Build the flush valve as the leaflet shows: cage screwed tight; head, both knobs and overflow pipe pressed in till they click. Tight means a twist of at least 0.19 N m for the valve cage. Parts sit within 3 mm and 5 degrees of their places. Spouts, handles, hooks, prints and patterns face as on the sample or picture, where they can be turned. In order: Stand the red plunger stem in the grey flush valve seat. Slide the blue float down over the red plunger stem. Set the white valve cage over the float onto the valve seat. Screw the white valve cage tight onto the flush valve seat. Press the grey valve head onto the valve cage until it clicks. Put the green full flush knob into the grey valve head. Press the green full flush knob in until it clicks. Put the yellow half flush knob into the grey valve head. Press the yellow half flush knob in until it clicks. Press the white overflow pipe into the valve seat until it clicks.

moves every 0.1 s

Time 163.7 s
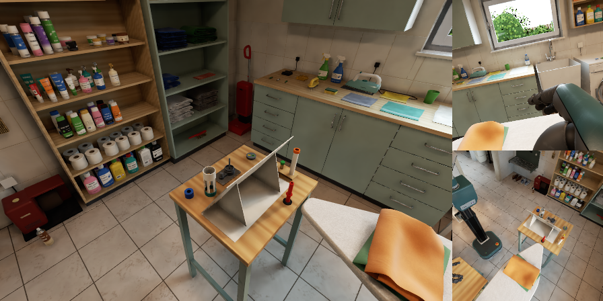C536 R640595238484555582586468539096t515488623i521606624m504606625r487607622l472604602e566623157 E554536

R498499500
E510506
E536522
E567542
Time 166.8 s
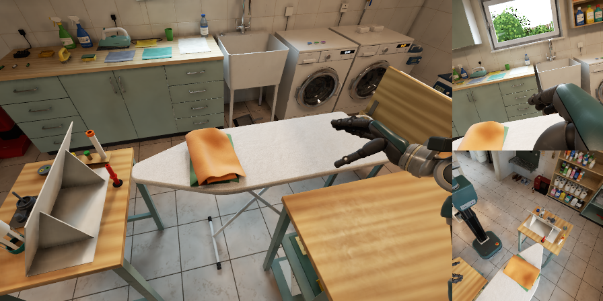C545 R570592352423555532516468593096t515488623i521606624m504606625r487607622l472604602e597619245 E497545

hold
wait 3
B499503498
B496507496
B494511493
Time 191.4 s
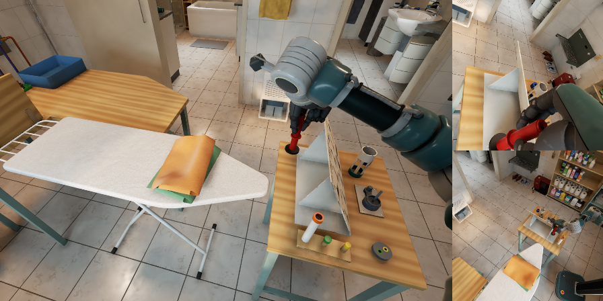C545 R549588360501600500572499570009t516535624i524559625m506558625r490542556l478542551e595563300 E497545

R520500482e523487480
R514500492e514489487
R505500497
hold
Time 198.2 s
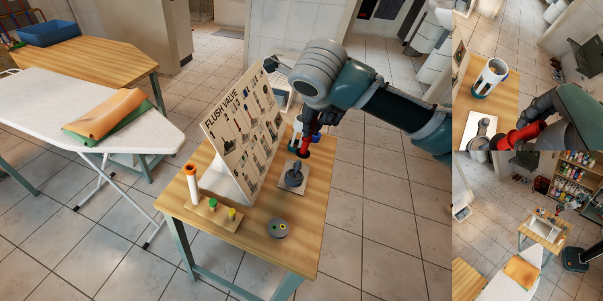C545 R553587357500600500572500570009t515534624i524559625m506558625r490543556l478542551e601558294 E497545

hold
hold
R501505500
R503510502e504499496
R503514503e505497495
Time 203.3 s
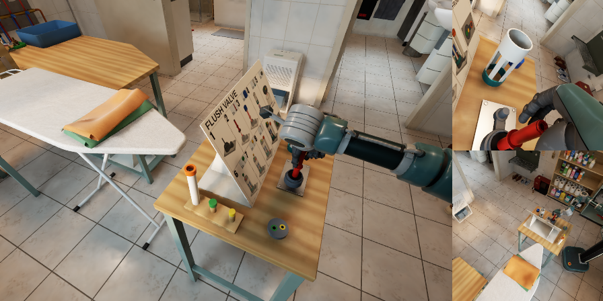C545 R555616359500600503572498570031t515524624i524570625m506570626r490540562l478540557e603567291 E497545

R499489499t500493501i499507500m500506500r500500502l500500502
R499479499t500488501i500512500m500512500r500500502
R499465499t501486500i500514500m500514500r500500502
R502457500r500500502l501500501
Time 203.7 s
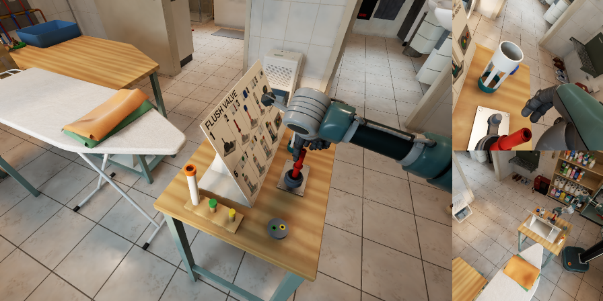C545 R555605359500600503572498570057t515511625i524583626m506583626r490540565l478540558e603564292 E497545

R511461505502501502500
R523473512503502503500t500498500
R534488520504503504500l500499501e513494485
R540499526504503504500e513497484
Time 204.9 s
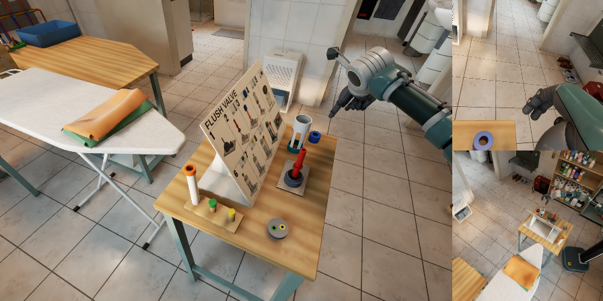C545 R593600400484596521580500560063t515508624i524586625m506586626r490540566l479539560e602562293 E497545

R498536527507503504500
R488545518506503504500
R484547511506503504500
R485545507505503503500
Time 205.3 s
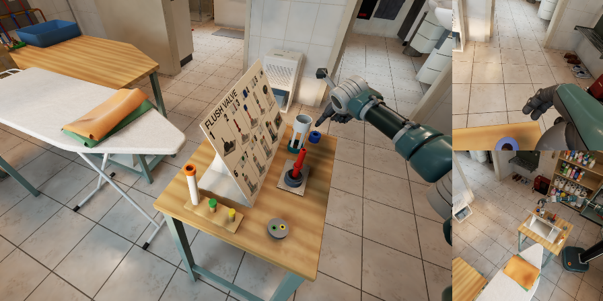C545 R589619408479593530582500557063t515508624i524586625m506586626r490540566l479539560e596570297 E497545

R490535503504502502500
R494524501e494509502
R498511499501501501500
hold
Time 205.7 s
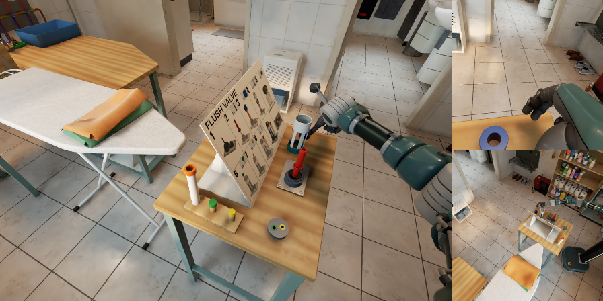C545 R587628409478592533583500555063t515508624i524586625m506586626r490540566l479539560e594575298 E497545

hold
R499499499
R499498499
R501490501500499500500
R503480504500497500500
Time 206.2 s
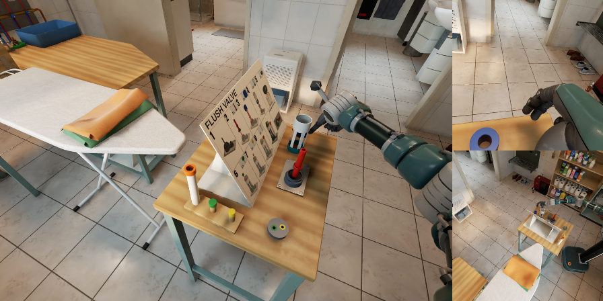C545 R588625410477592532583500556063t515508624i524586625m506586626r490540566l479539560e594574298 E497545

R507467507500495499500
R509458509500494499500
R510452511500494500500
R508452513500493500500
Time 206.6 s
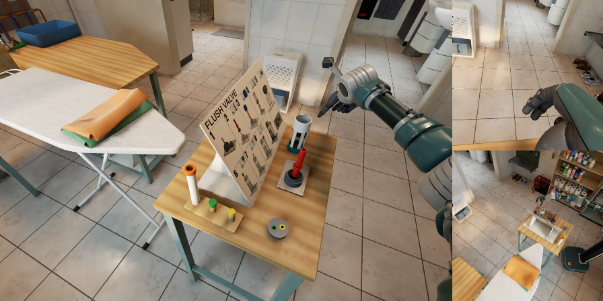C545 R592608415475592530577500563063t515508624i524586625m506586626r490540566l479539560e593568300 E497545

R501456517500493500500
R493467519500493500500
R483497513501493500500
R478526504501493499500e492511504
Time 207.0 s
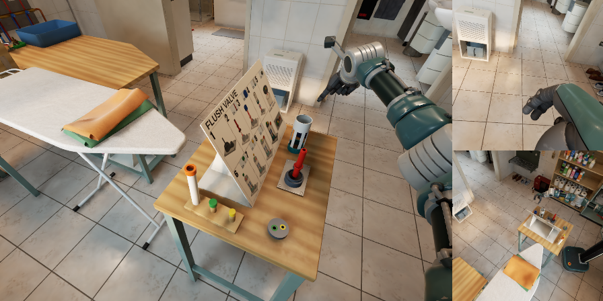C545 R588601421472592527570500571063t515508624i524586625m506586626r490540566l479539560e586563307 E497545

R480543497500493499500e498519498
R482546493500493500500e500522497
R483546491500494500500e501522494
R484542491501494500500
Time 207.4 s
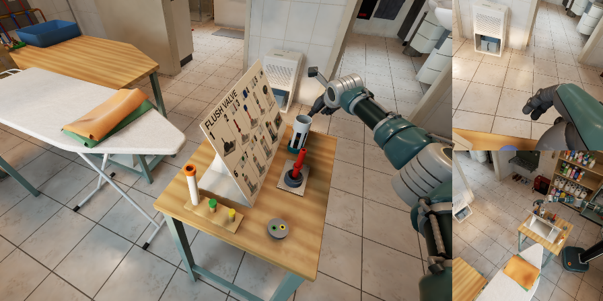C545 R580620419470592524563500578063t515508624i524586625m506586626r490540566l479539560e586571305 E497545

R487533493500495500500
R492522495500497500500
R495510496
hold
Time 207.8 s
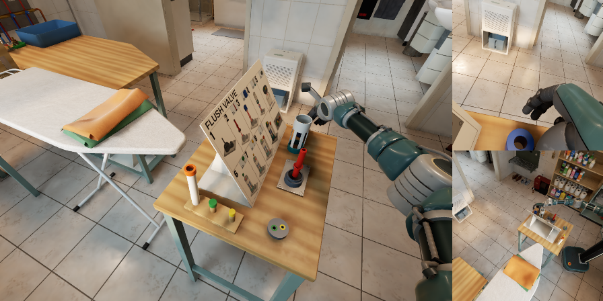C545 R577629418469592523559500580063t515508624i524586625m506586626r490540566l479539560e586576303 E497545

R499499498
hold
R498500499t500503500i500498500m500497500
R499506498500500501500t500505500i500495500m500495500
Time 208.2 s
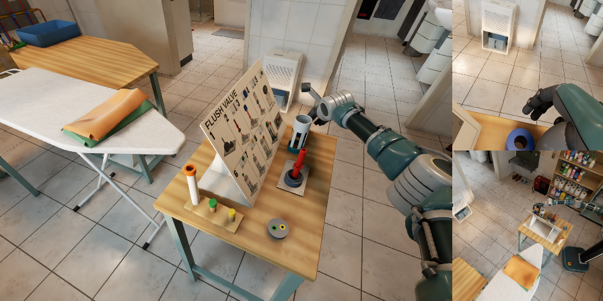C545 R577629418469592523559500580060t515509625i524585625m506584626r490540566l479539560e586576304 E497545

R499514498m500495500
R499517498t500504500i500495500m500495500
R498514498500499500500t500504500i500495500m500494500
R499508498t500504500i500495500m500494500
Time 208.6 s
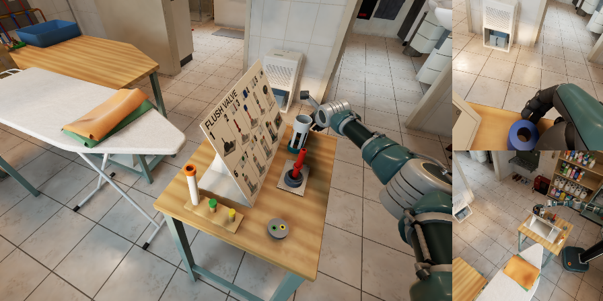C545 R577636418468592522559501581048t515514625i523578626m506577626r490540566l479539560e584579304 E497545

Rt500504500i500495500m500494500
Rt500504500i500495500m500494500
Rt500504500i500495500m500494500
Rt500504500i500495500m500494500
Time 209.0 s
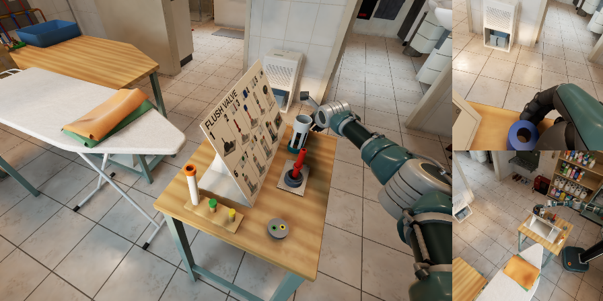C545 R577637418468592523559501581039t515518625i523573626m506571626r490540566l479539560e584580304 E497545

Rt499500500i500495500m500499500
Ri500495500m500500499
Rt500502500i500499500m500498499
Rt501509499i500498500m500495499l500500499
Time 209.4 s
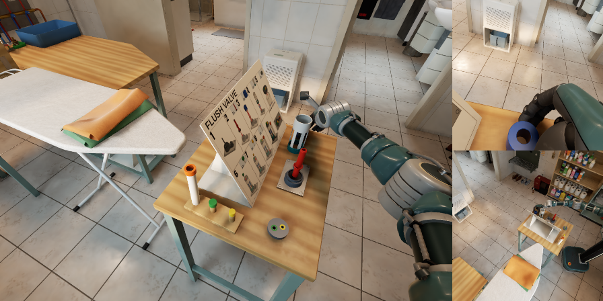C545 R577636418468592523559501581037t515517625i524569626m506570625r490540566l479539560e584580304 E497545

Rt501514498i500496499m500493498r500500497l501500497
hold
Ri499494498m500492498r500500497l501501497
Rt501512498r500500497l501501497
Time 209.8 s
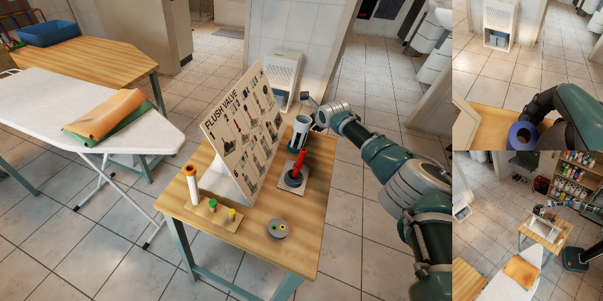C545 R577636418468592523559501581035t515519625i524568625m507569626r490540563l479539556e584580304 E497545

R498498497
Rr500500497l500500498
R499499498r500500497l500500498
hold
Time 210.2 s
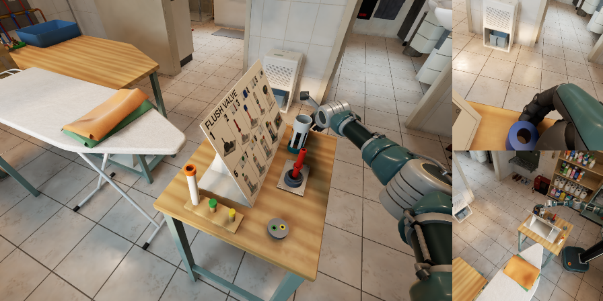C545 R577636418468592523559501581035t515519625i524568625m507568626r490540559l479540553e584580304 E497545

Rr500501498l500501498
R499493498500501500500
R499484498500502500500
R499471498500504500500r499501499l500501499
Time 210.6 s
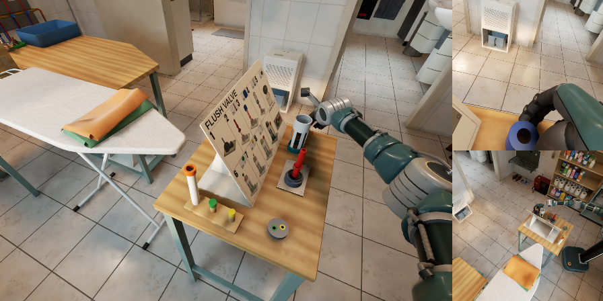C545 R577632417468592523561501580035t515519625i524568625m507568626r490541558l479541552e585579303 E497545

R499459498500508500500
R499451498500510499500e505477503
R499447498500511499500r500501499
R497446496500512500500
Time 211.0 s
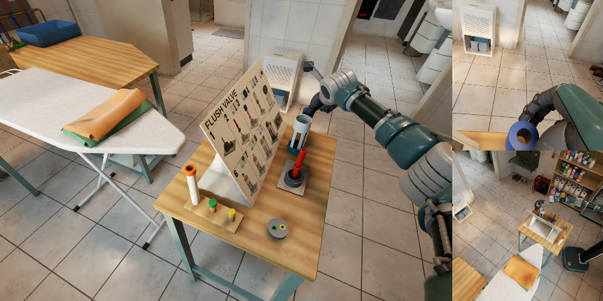C545 R577614417472592527570500571035t515519625i524568625m507568626r490542557l478541551e588570304 E497545

R496447491500513500500
R493454481500514500500
R488463469500515500500t501515497i499494499m499492497r500501499
R484476459500515500500t502516497m499491497e515491490
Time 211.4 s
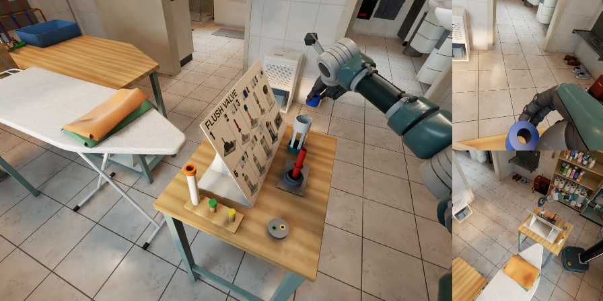C545 R574593408479592534585500552034t515519625i524568625m506568626r490543556l478541551e592563302 E497545

R481488453499514500500t502517497i499493499e516495487
R479496450499513500500m500490497e514499488
R479500449499512500500t501516497e511502490
R479501449499512500500e509504491
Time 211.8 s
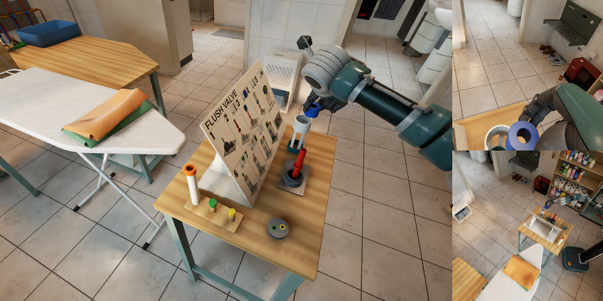C545 R566591387486592537594500534034t516519625i524568626m506568626r490543556l478541551e599562297 E497545

R479500449499512500500e506502494
R479501449499512500500e504502496
R479501449499511500500e502502498
R481504455498511500500e501497500
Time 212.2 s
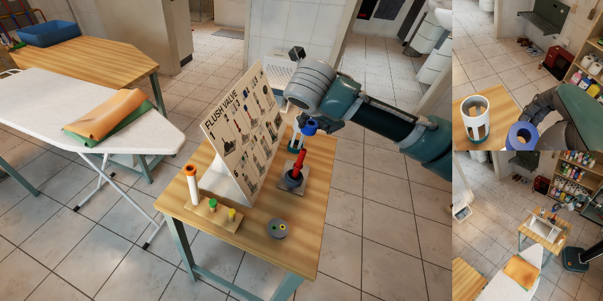C545 R558591366493592540599500517034t516519625i524568626m506568626r490543556l478541551e601562295 E497545

R485508466498510500500e498488503
R490511478499507500500e499485502
R494513489499504500500e499492501
R498510495499503500500t500514497i499494498m500492497e499497501
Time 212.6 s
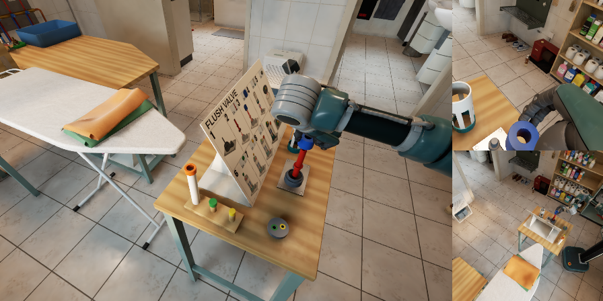C545 R555596358497592539600500507034t516519625i524568626m506568626r490543556l478541551e600558296 E497545

R498505498499501500500t499512498i499495499m500493497
hold
hold
Rt501512498
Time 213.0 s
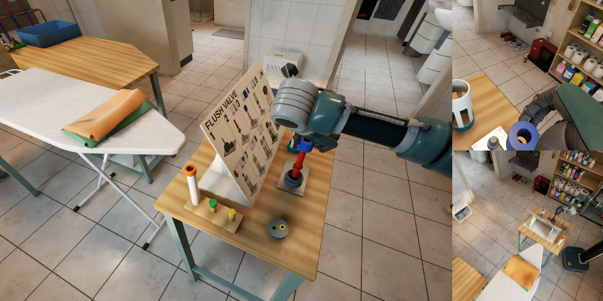C545 R555597358497592539600500507034t515519625i523568626m507568625r490543556l478541551e600558296 E497545

R499501502495500500500e498496503
R500505508487500499500
R500507510484500498500
R499507507486500498500
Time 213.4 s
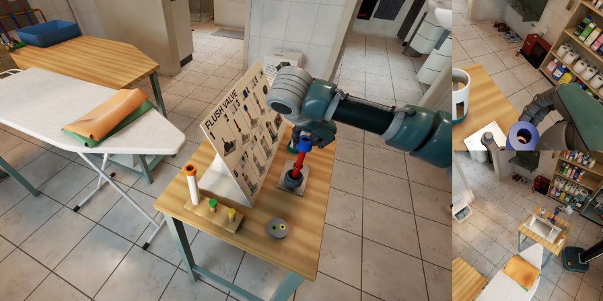C545 R555599361498597524600500507034t515519625i523568626m507568625r490543556l478541551e596556299 E497545

R499504502492500499500
R500502498497500500500
R500502496
R500501496
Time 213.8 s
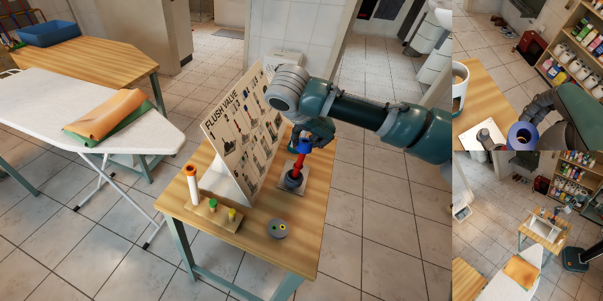C545 R555600361499599517600500507034t515519625i523568626m507568625r490543556l478541551e594556301 E497545

R499501495502500500500
R499501494506500500500
R499501493509500500500
R500501494512500501500
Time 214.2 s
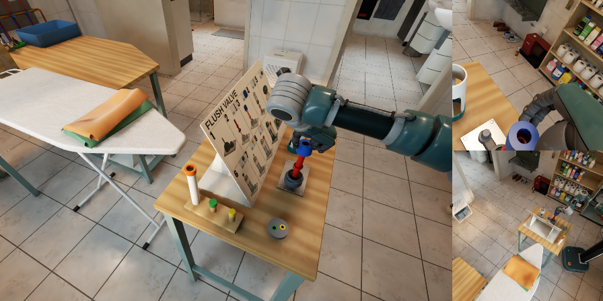C545 R556601359499596526600500507034t516519625i523568626m507568625r490543556l478541551e597557299 E497545

R499502496511500501500
R499503498508500501500
R499503499505500500500
hold
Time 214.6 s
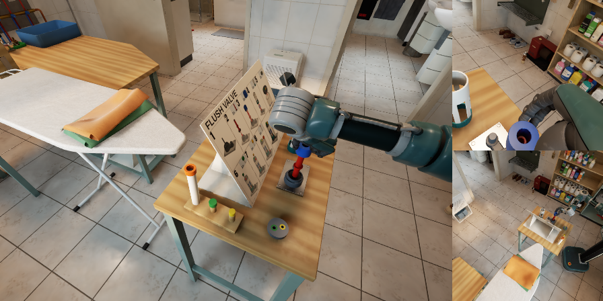C545 R556602359498593536600500506034t515519625i523568626m507568625r490543556l478541551e599559296 E497545

Re500463499
Re498456500
hold
Ri500495499
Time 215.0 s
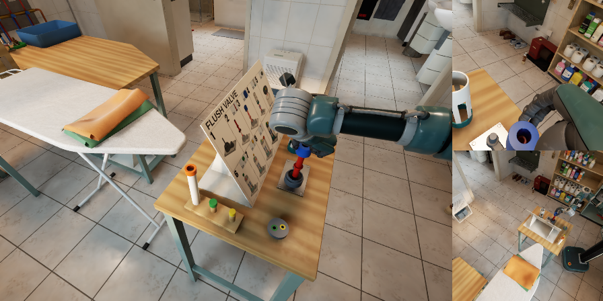C545 R556602359498593537600500507034t515519625i523568626m507568625r490543556l478541551e599548297 E497545

hold
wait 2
R499500499
R499500500
hold
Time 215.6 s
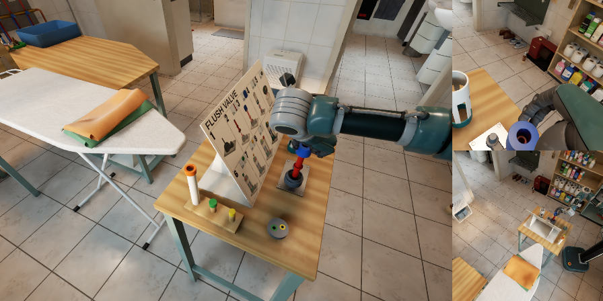C545 R556603359498593537600500507034t515519625i524568626m507568625r490543556l478541551e599548297 E497545

hold
hold
R499504498
R499510498
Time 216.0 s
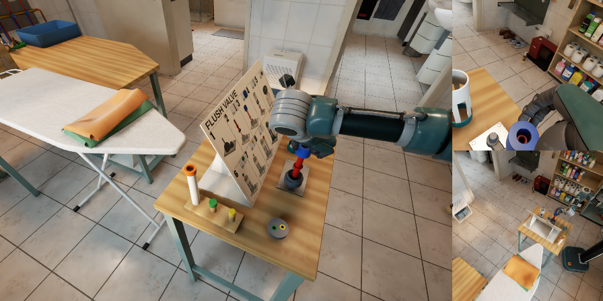C545 R556604359498593537600500507034t515519625i524568626m507568625r490543556l478541551e599548297 E497545

R499516499
R499518499
R499519499
R498519499
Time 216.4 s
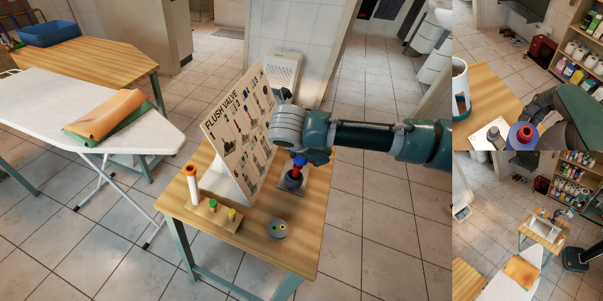C545 R556612359498593537600500506034t515519625i524568626m507568625r490543556l478541551e598552297 E497545

R498516499
R499511499
hold
hold
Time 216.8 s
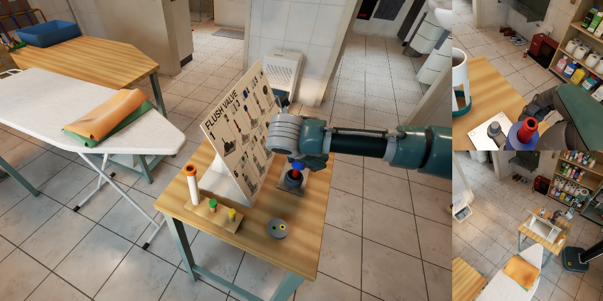C545 R556616359498593537600500506034t516519625i524568626m507568625r490543556l478541551e598555298 E497545

R499500499
hold
Rt501509499i499496499m499495499
R499499499t500503500i500499500m500498500
Rt500499500i500501500m500501500
R499498499t500499500i500501500
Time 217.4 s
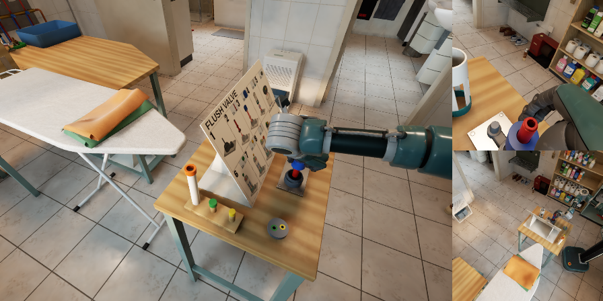C545 R556616359498593537600500507036t516518625i524569626m507569626r490543556l478541551e598555298 E497545

Rt500498500i500502500m500502500
R499498499t500498500i500503500m500502500
Rt500495500i500507500m500507500r500499501l500499501
Rt500493500i500511500m500511500r500499502l501498503
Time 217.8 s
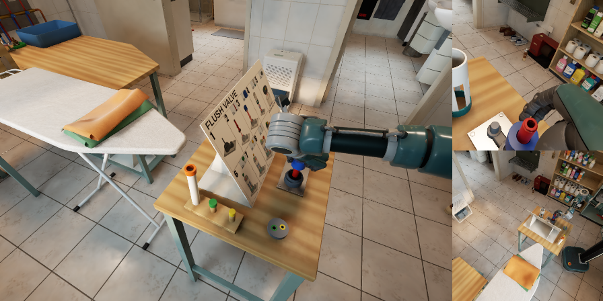C545 R555616359498593537600500507043t516515625i524573626m507572626r490543556l478541551e598554298 E497545

Rt500496500r500498506l500498505
Rt499500500r500499504
R499498499e501496499
R499489499t500496500i499506500m500506500r500498503l501500502e502491498
